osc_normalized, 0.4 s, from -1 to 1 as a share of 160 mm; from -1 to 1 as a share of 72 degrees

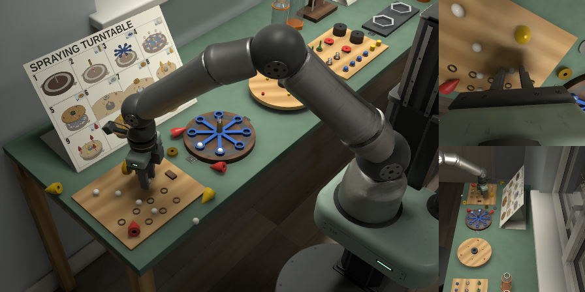R 363 -439 24, 0 0 -100, -89 -46 0, 31. Camera 882 282 978, -53 -49 -69, -68 73 1

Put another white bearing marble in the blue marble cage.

[0.001, 0.001, 0.004, 0.000, 0.000, 0.000, 0.77]
